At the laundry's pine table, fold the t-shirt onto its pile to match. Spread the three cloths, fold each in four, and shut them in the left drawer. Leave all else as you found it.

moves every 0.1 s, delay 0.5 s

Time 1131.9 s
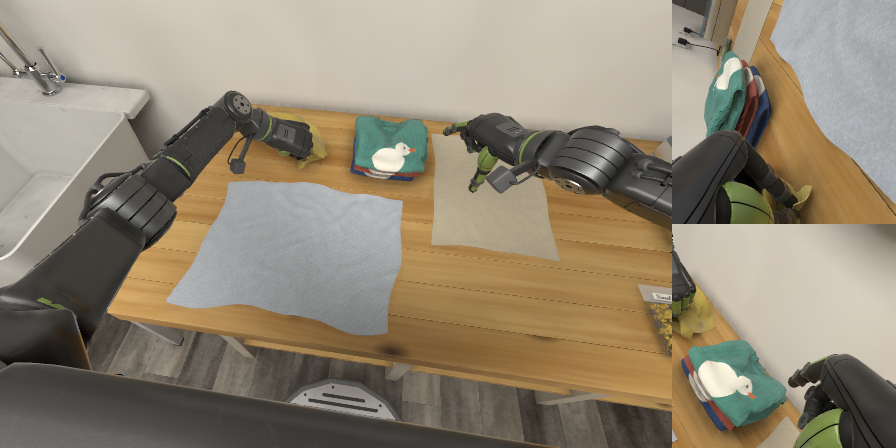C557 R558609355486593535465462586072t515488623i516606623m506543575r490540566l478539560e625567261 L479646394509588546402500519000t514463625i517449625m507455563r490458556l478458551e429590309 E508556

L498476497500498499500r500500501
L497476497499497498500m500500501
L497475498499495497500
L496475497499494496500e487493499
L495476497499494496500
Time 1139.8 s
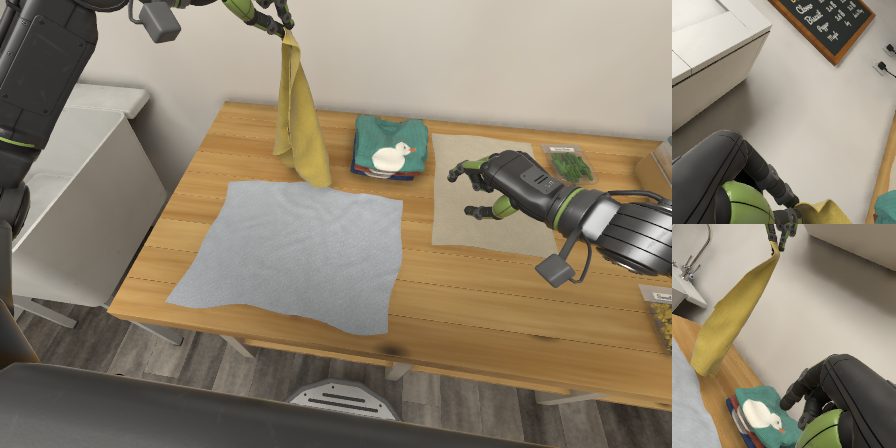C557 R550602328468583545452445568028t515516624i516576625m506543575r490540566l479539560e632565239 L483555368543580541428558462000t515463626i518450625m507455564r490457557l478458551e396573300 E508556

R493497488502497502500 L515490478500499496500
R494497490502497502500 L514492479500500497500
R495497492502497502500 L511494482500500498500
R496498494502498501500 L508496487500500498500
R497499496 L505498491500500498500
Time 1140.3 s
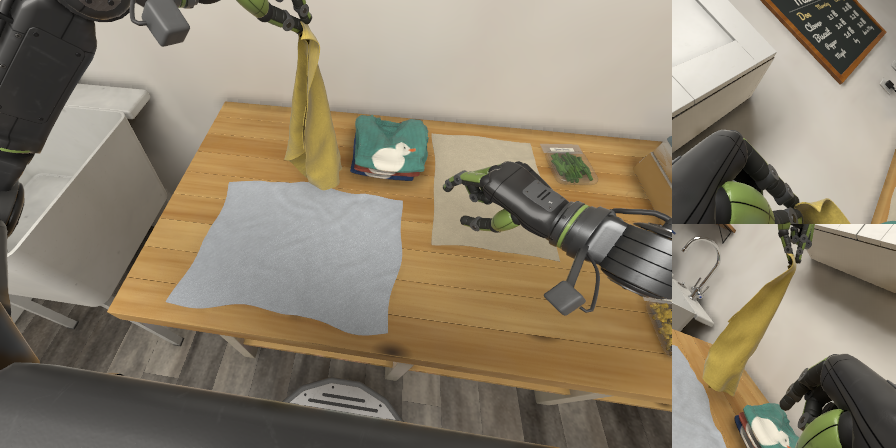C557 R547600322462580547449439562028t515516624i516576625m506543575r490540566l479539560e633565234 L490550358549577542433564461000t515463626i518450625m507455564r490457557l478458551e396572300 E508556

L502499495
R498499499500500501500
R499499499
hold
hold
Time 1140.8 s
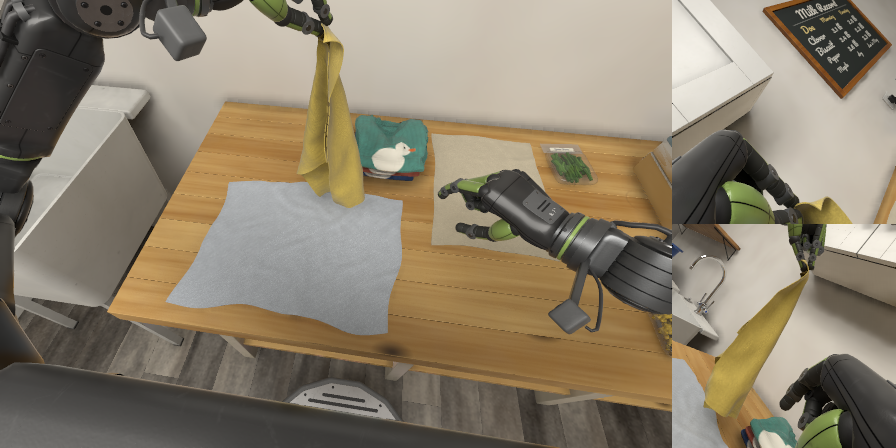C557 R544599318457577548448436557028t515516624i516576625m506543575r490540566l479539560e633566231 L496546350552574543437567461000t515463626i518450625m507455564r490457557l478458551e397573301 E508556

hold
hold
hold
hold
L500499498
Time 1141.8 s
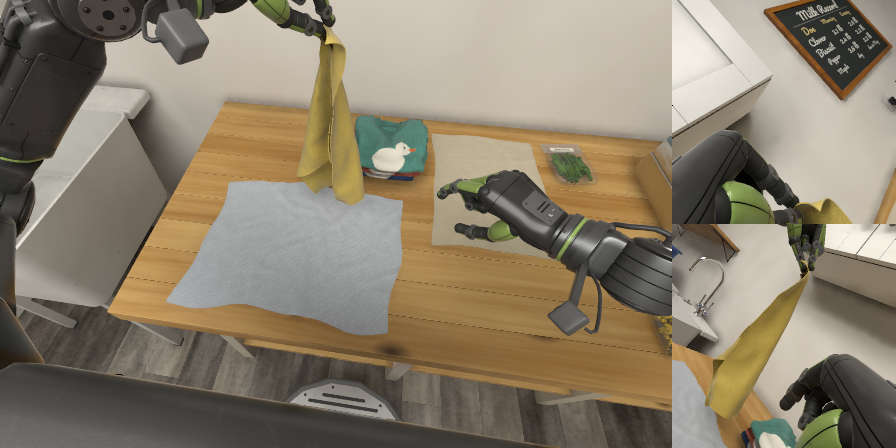C557 R544599318457577548449436557028t515516624i516576625m506543575r490540566l479539560e633566231 L497546349552574542437567461000t515463626i518450625m507455564r490457557l478458551e398573301 E508556

hold
hold
hold
hold
hold
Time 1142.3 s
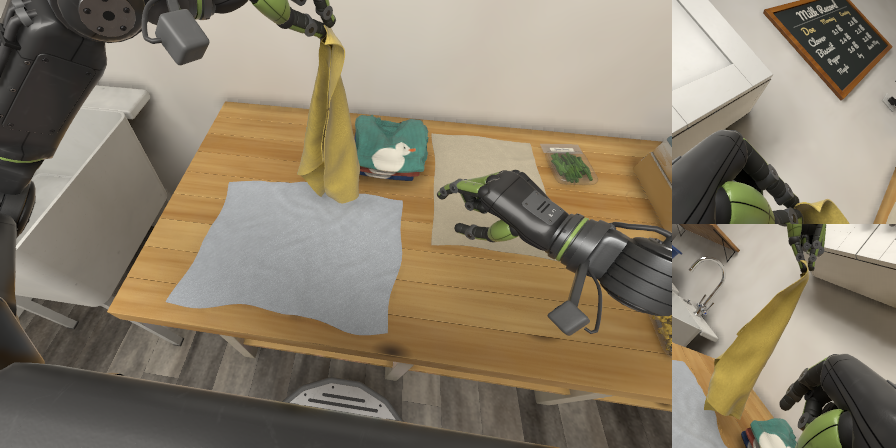C557 R544599318457577548449436557028t515516624i516576625m506543575r490540566l479539560e633566231 L497547349552574542437567461000t515463626i518450625m507455564r490457557l478458551e398573301 E508556

hold
hold
hold
hold
hold
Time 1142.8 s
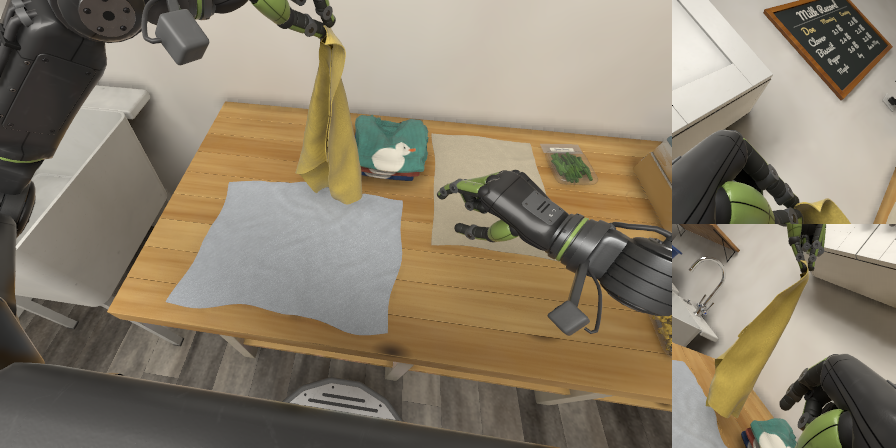C557 R544599318457577548449436557028t515516624i516576625m506543575r490540566l479539560e633566231 L497547349552574542437567461000t515463626i518450625m507455564r490457557l478458551e398573301 E508556

hold
hold
hold
hold
hold
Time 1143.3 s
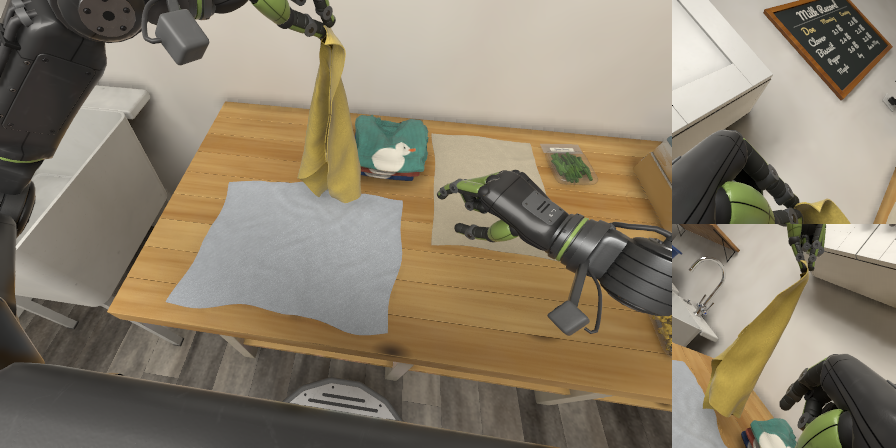C557 R544599318457577548449436557028t515516624i516576625m506543575r490540566l479539560e633566231 L497547349552574542437567461000t515463626i518450625m507455564r490457557l478458551e398573301 E508556

hold
hold
hold
hold
hold
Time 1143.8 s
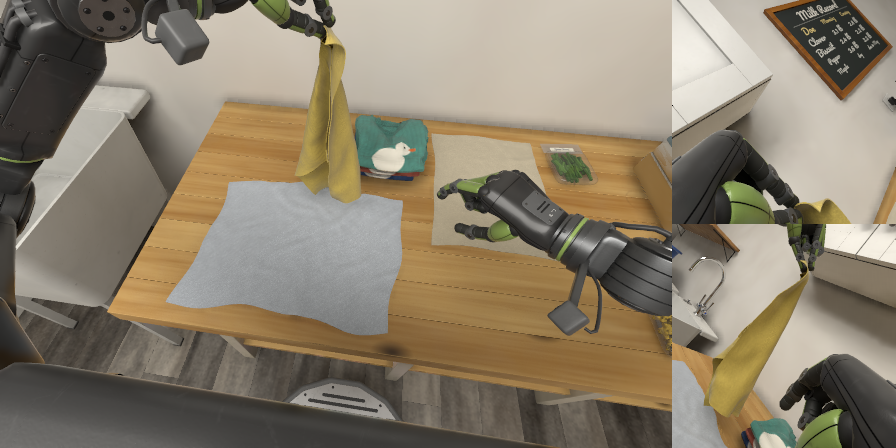C557 R544599318457577548449436557028t515516624i516576625m506543575r490540566l479539560e633566231 L497547349552574542437567461000t515463626i518450625m507455564r490457557l478458551e398573301 E508556

hold
hold
hold
hold
hold
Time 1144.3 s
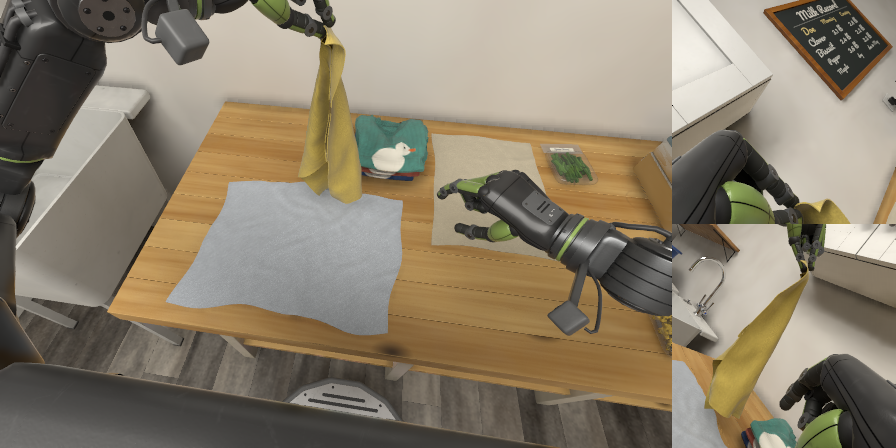C557 R544599318457577548449436557028t515516624i516576625m506543575r490540566l479539560e633566231 L497547349552574542437567461000t515463626i518450625m507455564r490457557l478458551e398573301 E508556

R498500500501500498500 L499498499500498500500
R497501502501500496500 L499497499500497500500
R495501505502500493500 L499496499500495500500
R493502507503501491500 L498495499499493499500
R491503508503501490500 L498493499499492499500
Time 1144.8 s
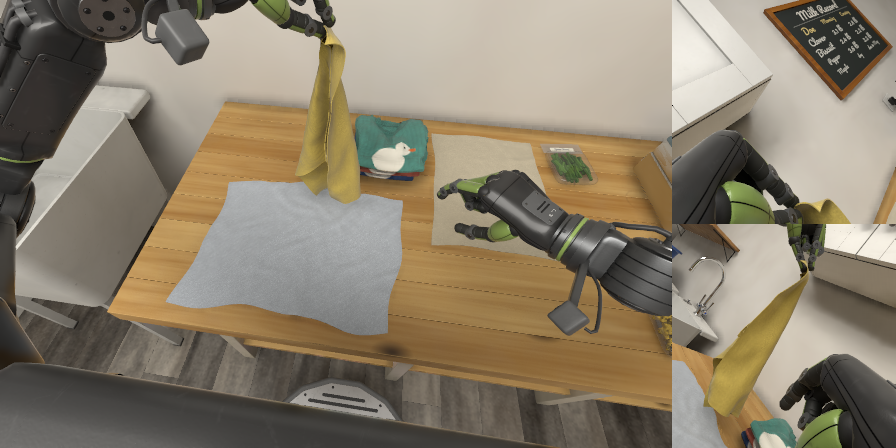C557 R544599318457577548449436557028t515516624i516576625m506543575r490540566l479539560e633566231 L497547349552574542437567461000t515463626i518450625m507455564r490457557l478458551e398573301 E508556

R490503509504501489500 L498492499500491499500
R489503509504502488500 L498493499500490499500
R488504508504502487500e493508526 L498494499499490499500
R488504507504501487500e491506527 L498493500499490499500
R488503507504501487500 L498493500499490499500
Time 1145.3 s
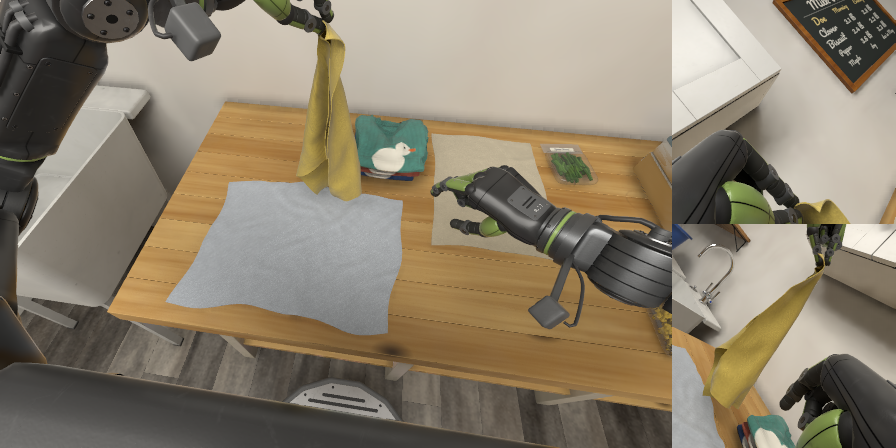C557 R542600321466579551443440555028t515516624i516576625m506543575r490540566l479539560e632568236 L496545349549574546441567455000t515463626i518450625m507455564r490457557l478458551e398572302 E508556

R488503506504502488500 L498493499499490499500
R487504505504502488500 L498493499499490499500
R487504504504501487500 L498494499500490500500
R487504504504501487500 L498494500500491500500
R486504503504502488500 L498494500499491499500
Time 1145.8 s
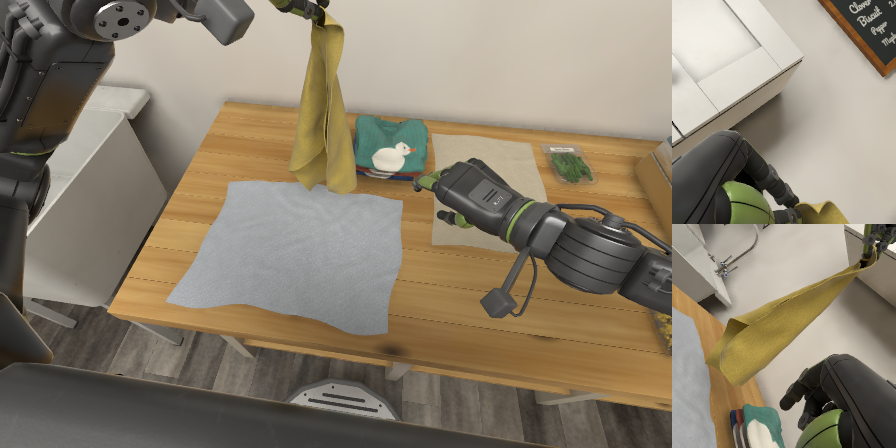C557 R537603326485581557431450553028t515516624i516576625m506543575r490540566l479539560e629572248 L495542350541574554452567444000t515463626i518450625m507455564r490457557l478458551e402570305 E508556

R486504502504501488500 L499494500499490499500
R486503501505500488500 L499494499499489500500
R486504501507499489500 L499493499500489500500
R485504500508497490500 L499494500500489500500
R485505499508497490500e484507515 L499495500500489500500
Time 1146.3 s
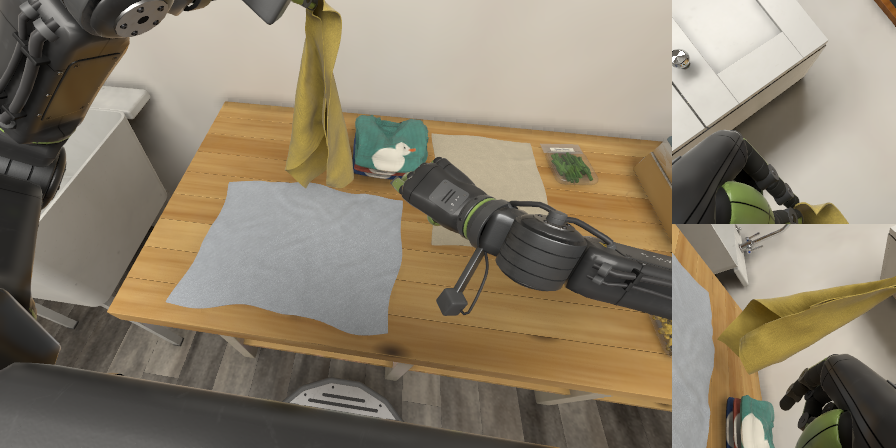C557 R531606329505577563423463552028t515516624i516576625m506543575r490540566l479539560e621577262 L494539351532574559463567436000t515463626i518450625m507455564r490457557l478458551e407567309 E508556

R485505498507497490500 L499495499500489500500
R484504498507497490500 L499495499500488500500
R483504497508497490500 L499494500500488500500
R483505497508497490500 L499495500500488500500
R484505496507498490500 L499495500500489500500
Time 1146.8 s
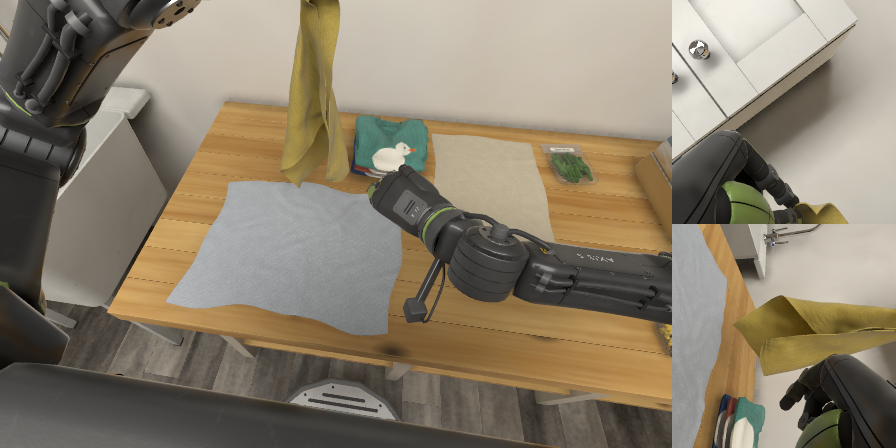C557 R524608331519567572415474546028t515516624i516576625m506543575r490540566l479539560e612583273 L493536351520574564478567429000t515463626i518450625m507455564r490457557l478458551e415562314 E508556

R483505496507498489500 L499495500500489501500e513486504
R482504495508497490500 L500495500500489501500e507474501
R482504494508497490500 L501495499500489500500e496455496
R485504494507497491500 L500496499500490500500t501486496i501512496e491447491
R487502495506498492500 L498495499500492499500e492453489
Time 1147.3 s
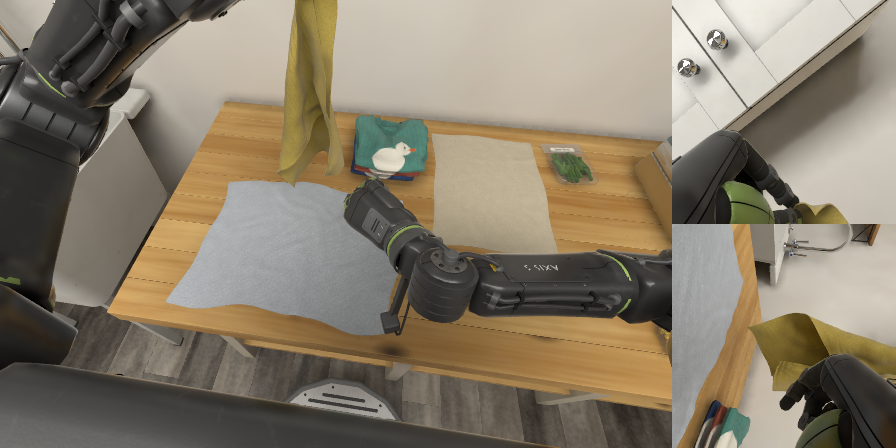C557 R516610330526552581409485539028t515516624i516576625m506543575r490540566l479539560e602587280 L492534352506574567494567426000t515463626i518450625m507455564r490457557l478458551e423556317 E508556

R490503495504499494500 L498498500499494500500t502484495i501514495m500500499e497471492
R493501497502499497500 L499497500499496500500t501487496i500513495r500500499e500482495
R497501498501499499500 Lt501488496i500512495e501492498
Li502511496
R500499499 Lm500500501
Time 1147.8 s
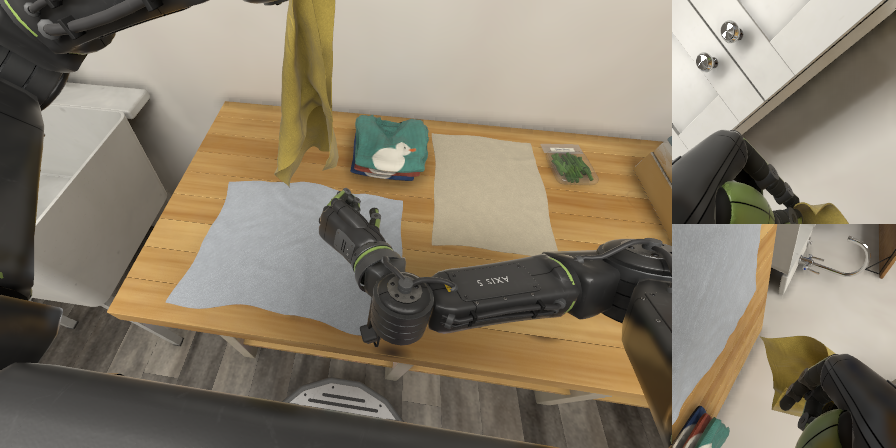C557 R507612328530535589406497533028t515516624i516576625m506543575r490540566l479539560e591591285 L491532352493574567508567427000t515463625i518450626m507455564r490457557l478458551e425538316 E508556

hold
Lr500500501
hold
R501499499 L501499498
hold
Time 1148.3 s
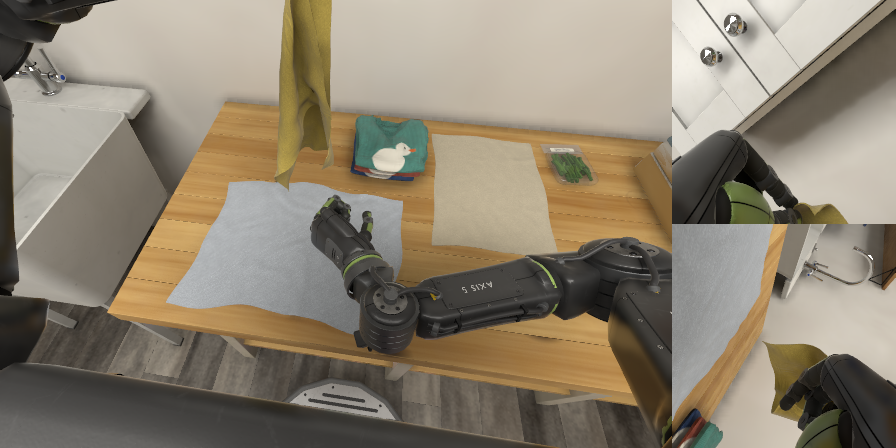C557 R505613327530531590405500532028t515516624i516576625m506543575r490540566l479539560e588593286 L490532353489575566512567426000t514463625i517450625m507455563r490457556l478458551e424529314 E508556

hold
hold
hold
hold
hold
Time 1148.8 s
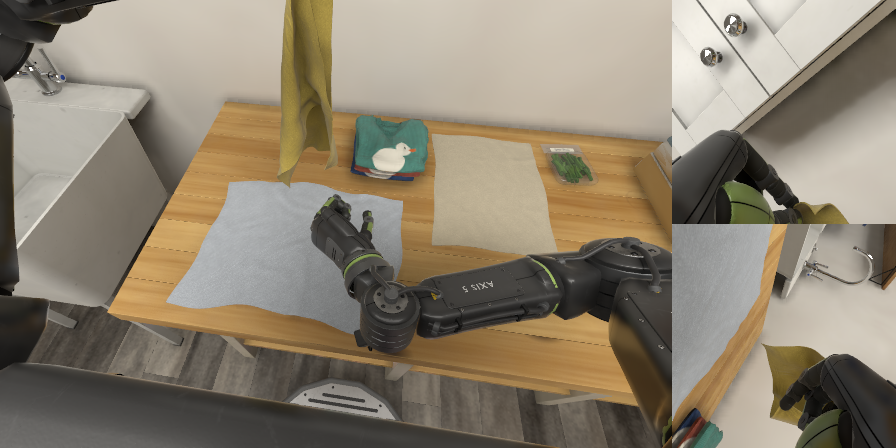C557 R505613328530531590405500532028t515516624i516576625m506543575r490540566l479539560e588593286 L490532353490575566511567426000t514463625i518450625m507455564r490457557l478458551e424530314 E508556

hold
hold
hold
hold
hold
hold
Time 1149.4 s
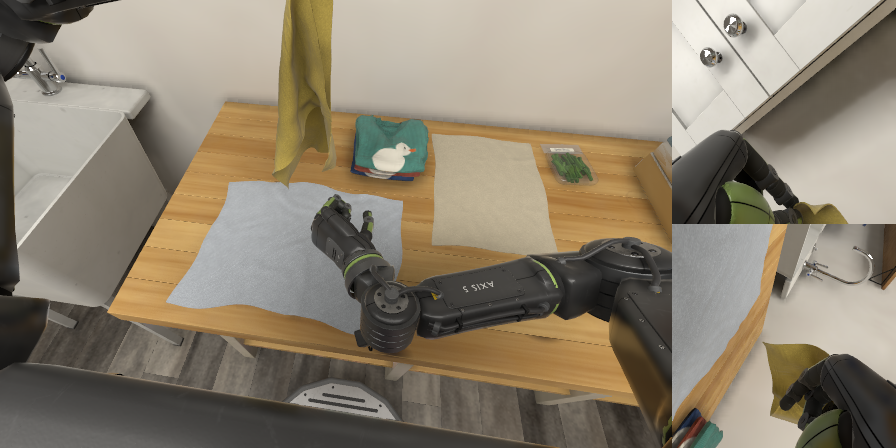C557 R505613327530531590405500532028t515516624i516576625m506543575r490540566l479539560e588593286 L490532353490575566511567426000t514463625i518450625m507455564r490457557l478458551e424530314 E508556

hold
hold
hold
hold
R499498500t500502500
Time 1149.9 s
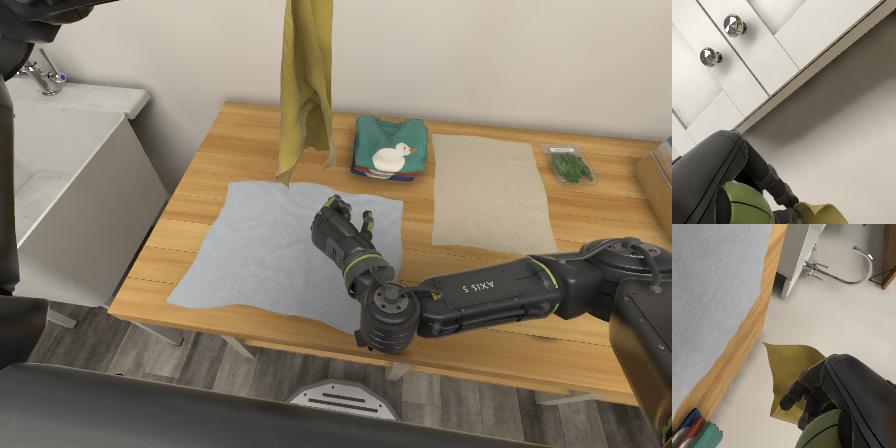C557 R505613327530531590405500532028t515516624i516576625m506543575r490540566l479539560e588593286 L491532353490575566511567426000t514463625i518450625m507455564r490457557l478458551e424530314 E508556

R497498501501498500500t500512499i500489499m500500498r500500499l500500499
R495497504501497499500t500504500i500496500m500501500r499500500l501500500
R495496506501496499500t501512498i501489498m500500499r500500499l500500499
R493495508502495500500t500498501i500502501m500500501r500500501l500500501
R493495509502494500500i499503501
R493495509502494500500
R493495509502494499500
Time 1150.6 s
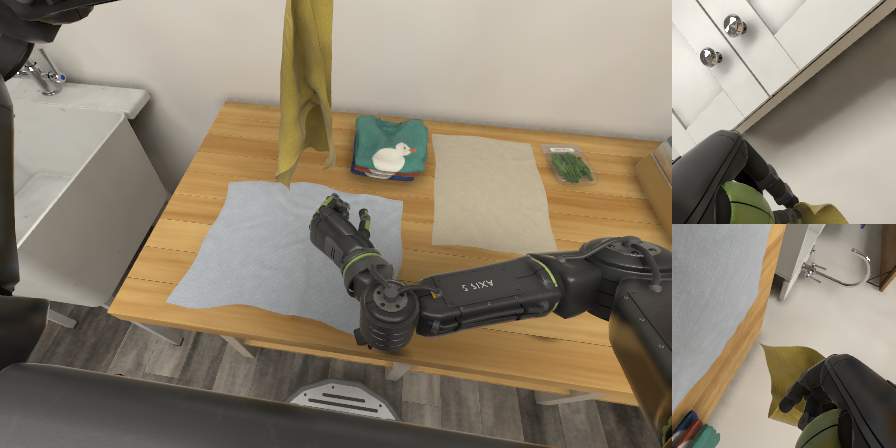C557 R504613328529530591405500530019t515523624i516571625m506543573r490540565l479539559e588592287 L490532353490575566511567426000t514463625i518450625m507455564r490457557l478458551e424530314 E508556

R494496509503494499500e503489505
R495496510503494500500
R496497510502494500500
R497497510502494500500
R498498511502494500500
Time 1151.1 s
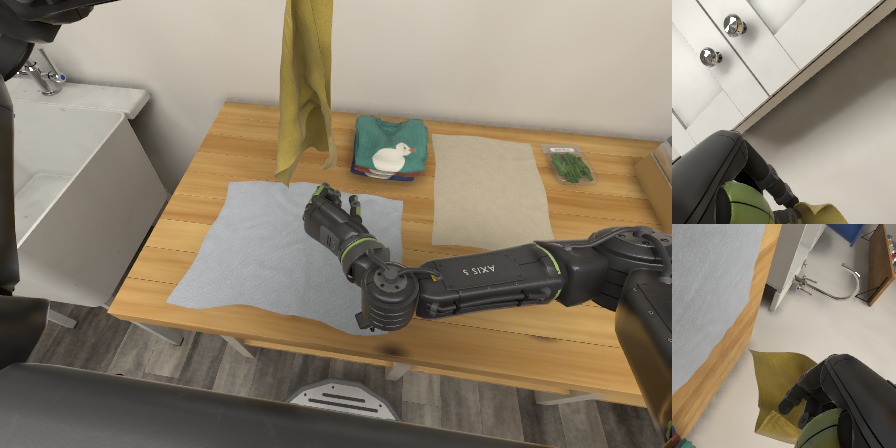C557 R500611333520527594402500521020t515522625i515572626m506543574r490540566l479539560e589589288 L490532353490575566511567426000t514463625i518450625m507455564r490457557l478458551e424530314 E508556

R498498511502494500500
R498498511502496500500
R499498511501498500500
R499499511
R500499511
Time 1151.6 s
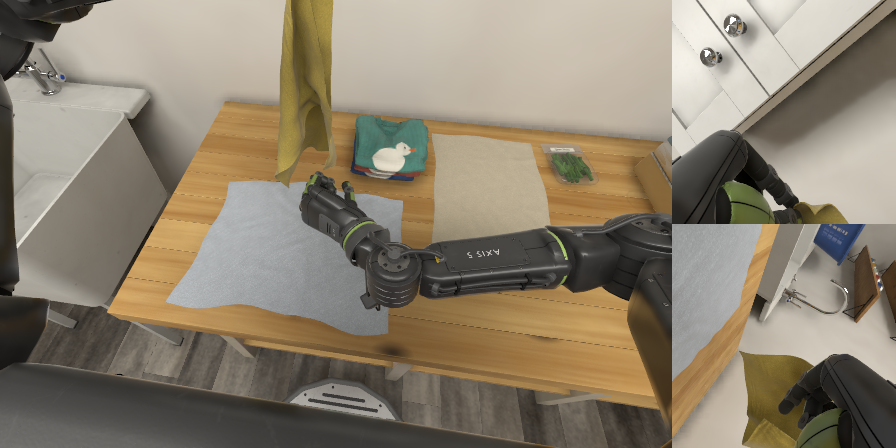C557 R497609339510523597401500510021t515522625i515572626m506543574r490540566l479539560e591584290 L490531353490575566511567426000t514463625i518450625m507455564r490457557l478458551e424529314 E508556

R500499511
R501498512
R501499511
R501499509
R501499506
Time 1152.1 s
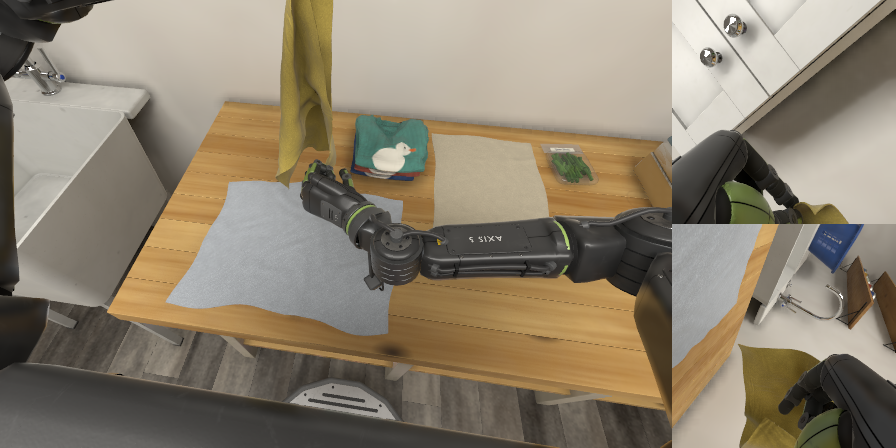C557 R496609346505521598400500505021t515522625i515572626m506543574r490540566l479539560e592582290 L490531353490575566511567426000t514463625i518450625m507455564r490457557l478458551e424529314 E508556

R501498503
R501499501
hold
hold
hold
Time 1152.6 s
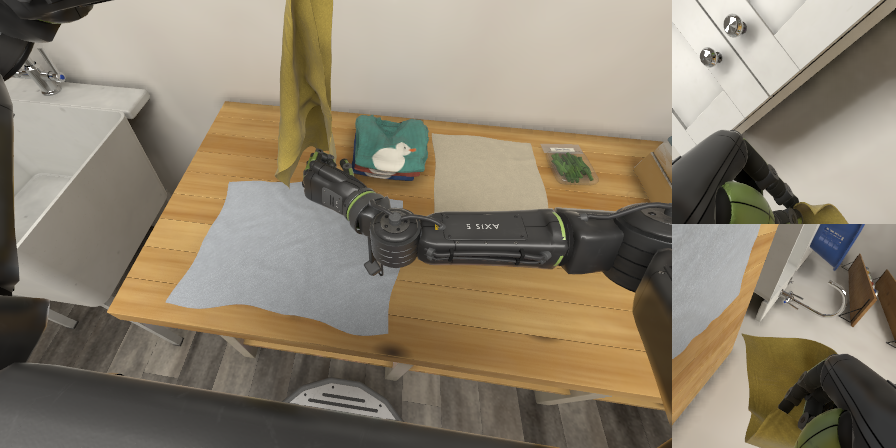C557 R496609352505521598400500505021t515522625i515572626m506543574r490540566l479539560e591581291 L490531352490575566511567426000t514463625i518450625m507455564r490457557l478458551e424529314 E508556

hold
hold
hold
hold
Rt500507500i500495500
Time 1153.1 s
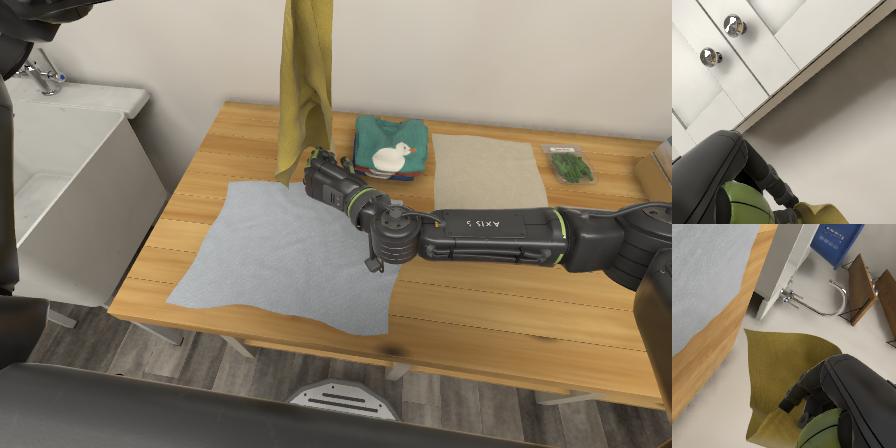C557 R497609353505521598400500505021t515522625i515572626m506543574r490540566l479539560e591581291 L490531352490575566511567426000t514463625i518450625m507455564r490457557l478458551e424529314 E508556

hold
Rt500506500i500494500
Rt500505500i500494500
Rt500505500i500494500
Rt499505500i500494500
Rt499505500i500494500
Rt500505500i501494500
Rt500506500i501494500
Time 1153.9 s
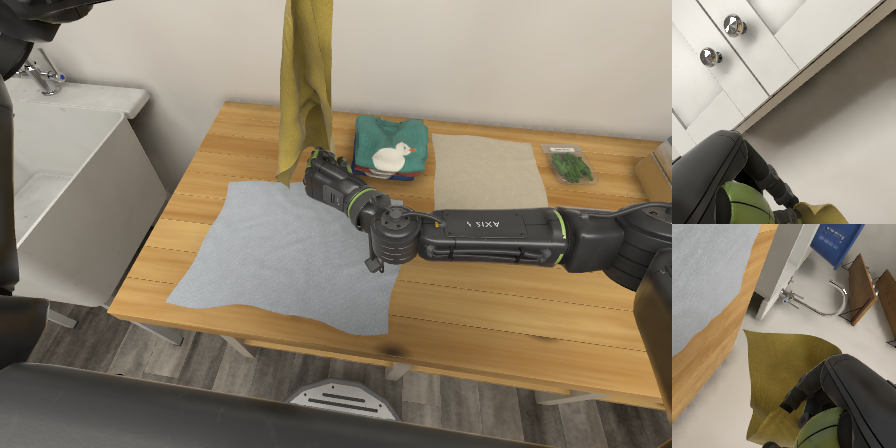C557 R497609353505521598400500505011t515529625i515567626m506543574r490540566l479539560e591581291 L490531352490575566511567426000t514463625i518450625m507455564r490457557l478458551e424529314 E508556

Rt500506500i501494500
Rt500506499i501494499
Rt500507499i501493498
Rt500507499i501493498
Rt501506498r500500499l500500499
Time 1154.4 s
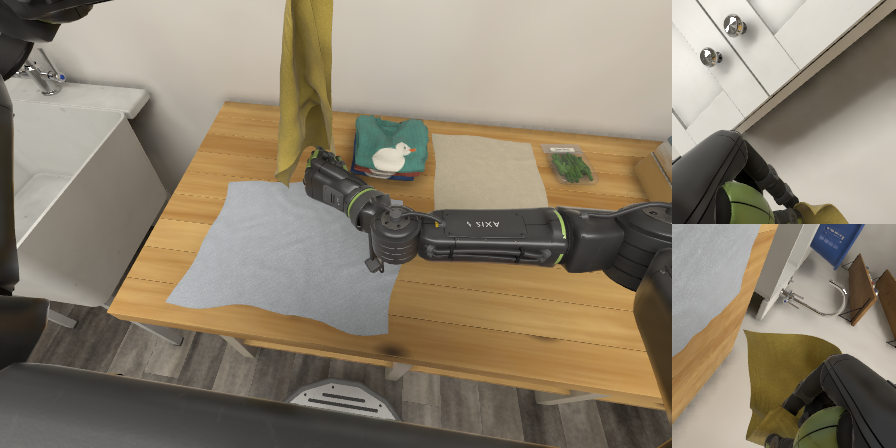C557 R497609353505521598400500505000t515537625i516557626m506543574r490540566l479539560e591581291 L490531352490575566511567426000t514463625i518450625m507455564r490457557l478458551e424529314 E508556

Rt501513495i502485495m500500497r500500497l500500498
Rt502519492i504479492l501500497
Rt502520492i504479492m500500497r500500497
Rm500500497r500500497l501501497
Rt502521492m500500497r500500497
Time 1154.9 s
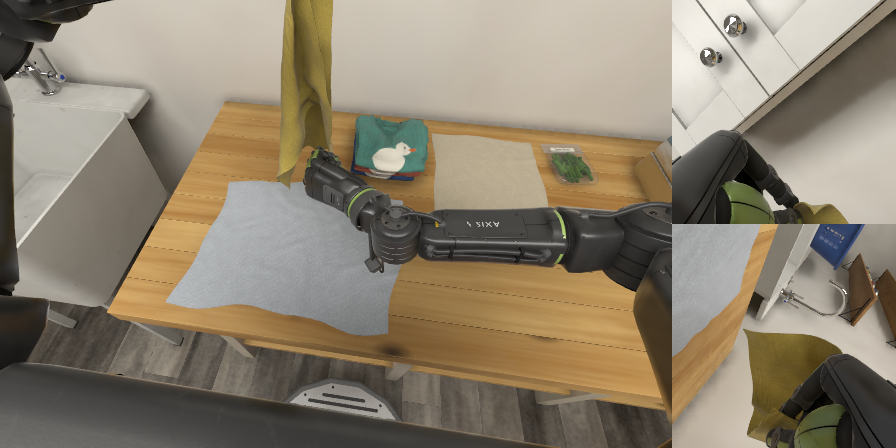C557 R497609353505521598400500505000t515541626i516555627m506543574r490540566l479539560e591581291 L490531352490575566511567426000t514463625i518450625m507455564r490457557l478458551e424529314 E508556

Rm501500497r500500497l500500498
Rm501500497r500500497l500500498
Rm500500497l500500498
Rm500500497r500501497l500501498
Rm500500497l500501498
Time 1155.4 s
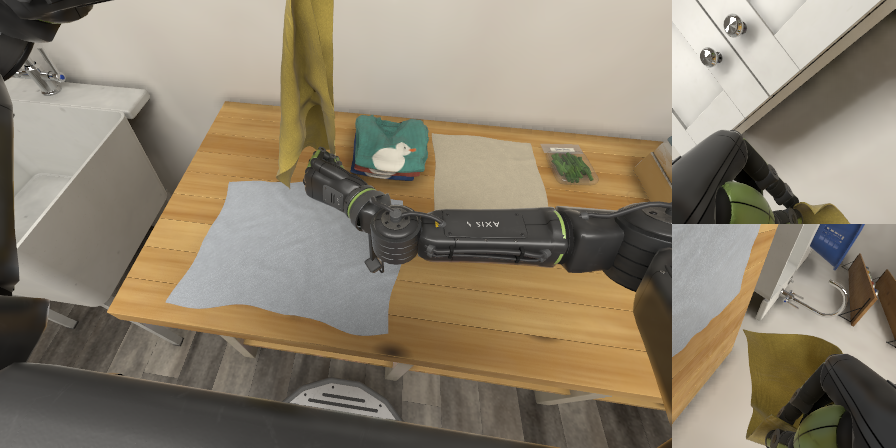C557 R497609353505521598400500505000t515539625i517551626m506543570r490540562l479540556e591581291 L490531352490575566511567426000t514463625i518450625m507455564r490457557l478458551e424529314 E508556

Rm500501498e501510495
Rr499501499l500501499e501525487
Rm500501499e500534482
Rr499502499e497534480
Re495533480
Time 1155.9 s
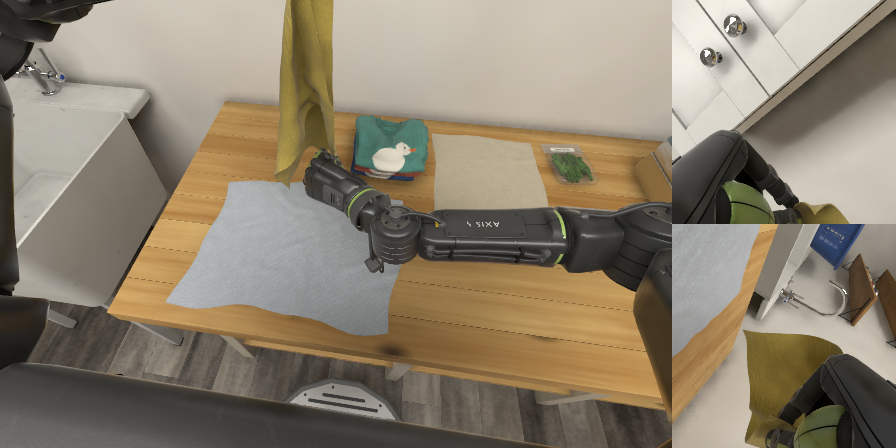C557 R497609353505521598400500505000t515539625i517551626m507543565r490541557l479540552e591581291 L490531352490575566511567426000t514463625i518450625m507455564r490457557l478458551e424529314 E508556

R500499499e492531480
R500500499500499499500e490531479
R500499499e488529479
Re486528479
Re485525480
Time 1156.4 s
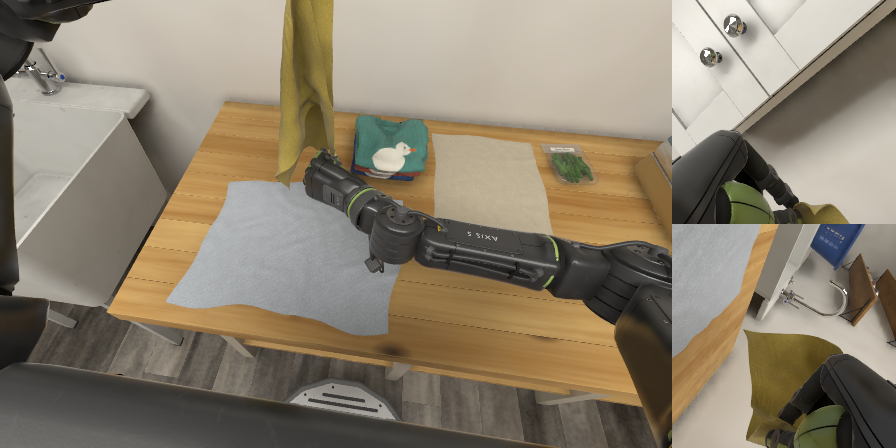C557 R497609353505521598400499505000t515539625i517551626m507545563r490543556l478542551e590596282 L490531352490575566511567426000t514463625i518450625m507455564r490457557l478458551e424529314 E508556

R502498498499500500500 Le497496498
R506497497498500500500 L498499499500501500500
R512495496496499500500 L495499500500503500500e487497495
R517495494493498500500 L493501501499505500500e482500494
R521493494491498500500 L492502501498506500500e479504494
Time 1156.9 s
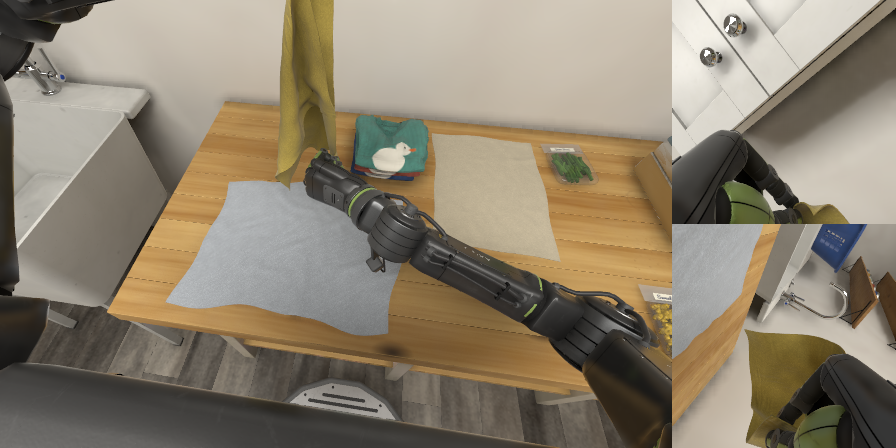C557 R497609353505521598400500505000t515539625i517551626m507545563r490543556l478542551e584611271 L490531353490575566511567426000t514463625i518450625m507455564r490457557l478458551e424529314 E508556

R523491493490498500500t503522492 L491503502498507500500e479506493
R524490493490498500500 L491503501498507500500
R525490493490497500500 L491504501498507499500
R524490493490497500500 L493505501498508499500
R524489493489497501500 L494505500498508500500
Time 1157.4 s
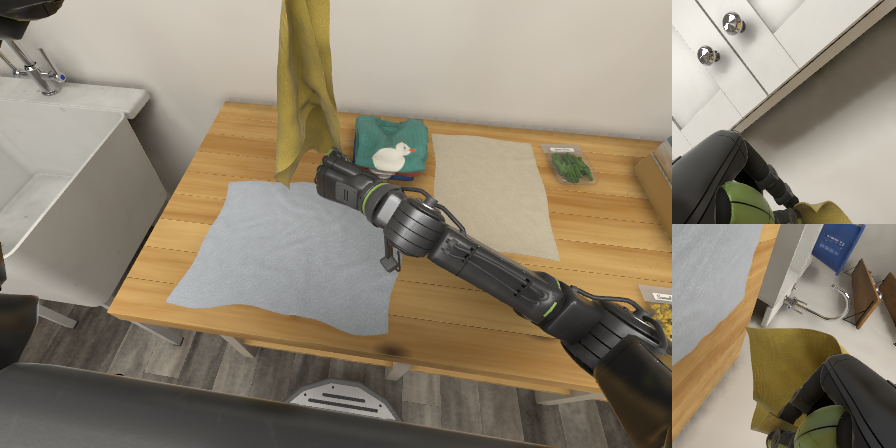C557 R502608351503529596400500503000t514539625i517551625m507545563r490543556l478542551e589608272 L488532353493575565508566425000t514463625i518450625m507455564r490457557l478458551e420528312 E508556

R523489493489497500500 L494505500498507500500
R523488493490497500500 L495506500498507500500
R523488493489497499500 L496507499497507501500
R523487493489497499500 L496508499497507501500e489512495
R522487493489497499500 L496509499497507501500e488514495
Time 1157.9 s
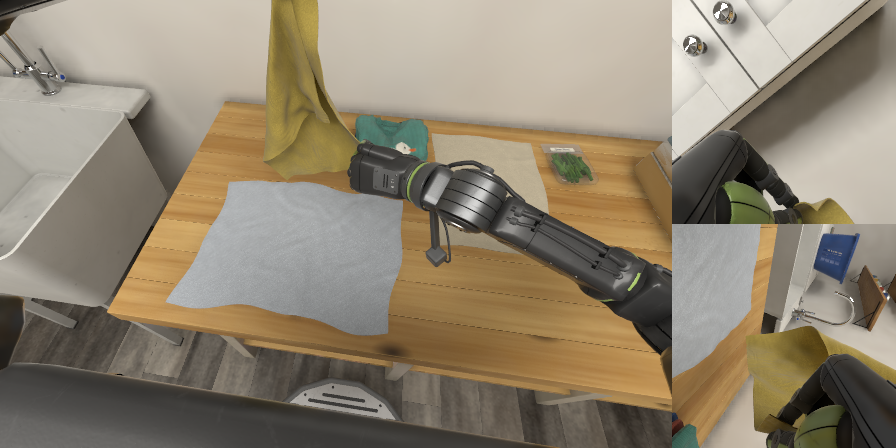C557 R515604348498546589400501498000t514539625i517551625m507545563r490543556l478542551e604594273 L484535355502578563497563422000t514463625i518450625m507455564r490457557l478458551e409532308 E508556

R522486493489497499500 L496510499497508500500
R522485493489497499500 L496511498496508500500
R521485493489497499500t503523492 L496511498496507501500
R521485493489497499500 L497512497497507501500
R521484494489497499500 L498513497497507501500
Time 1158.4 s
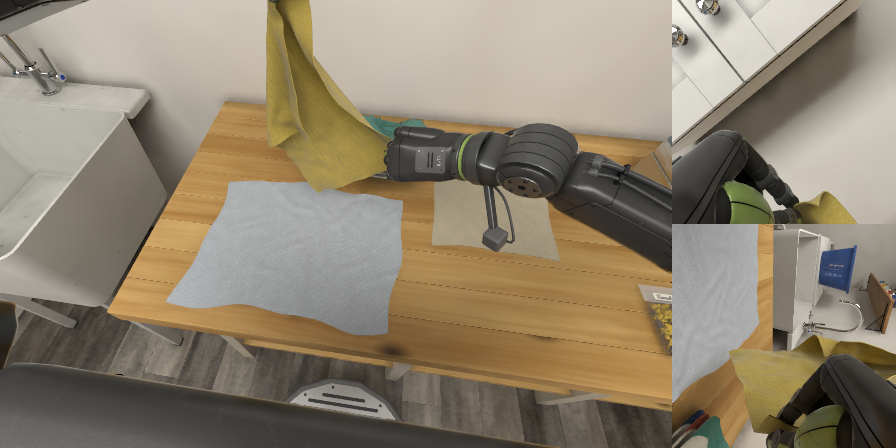C557 R528598344494564577400501492000t514539625i517550625m507545563r490543556l478542551e617576270 L482540355510582557485558420000t514463625i518450625m507455564r490457557l478458551e400539304 E508556

R520484494489497500500i504481492 L498514497496507501500
R520483493489497500500 L499515498496506501500
R519483493488496500500 L500515497496505501500
R519483493488496500500t503524492 L502517496495504502500
R518483493487496500500 L504518495495504502500
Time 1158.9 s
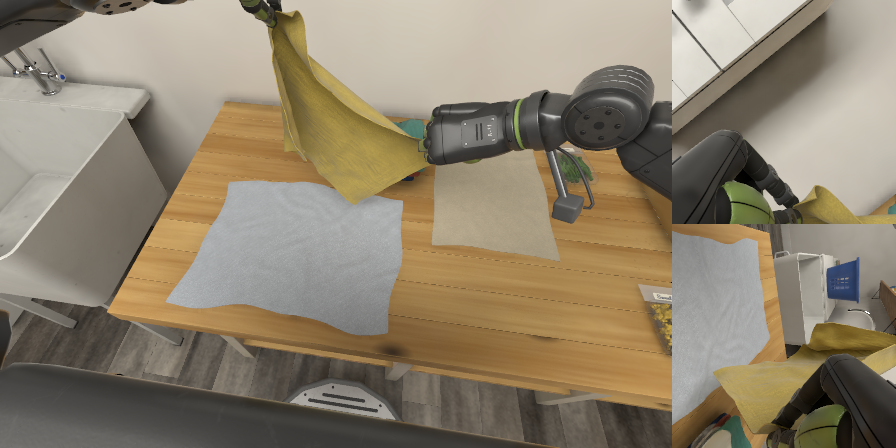C557 R539591341492577564401501487000t514539626i517551625m507545563r490543556l478542551e621568267 L481547354516585550475553419000t514463625i518450625m507455564r490457557l478458551e394543301 E508556

R518482493487497499500 L506520495495504502500
R517480493488497499500 L507521494495504503500
R517481492488497500500 L507522493496503502500e502503502
R515482492489497500500 L507521493496503502500e501504502
R512484493490497500500 L506518494496503502500
